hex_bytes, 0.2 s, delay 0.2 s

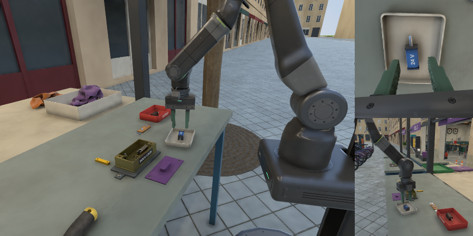R 12 337 753, 0 100 0, -99 0 11, 40. Base. Camera 404, 0 38 93, 100 0 0

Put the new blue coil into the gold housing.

7ED7E592E7E780581DA22800800800
